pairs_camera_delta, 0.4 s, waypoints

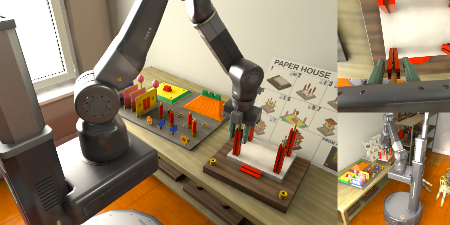R 232 82 882, 3 86 51, 78 30 -55, 36. Base. Camera 651, -2 -86 -52

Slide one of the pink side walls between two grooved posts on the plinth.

position x=+0 y=-37 z=-23 | base forward=+0 left=+0 turn_left=+0.0
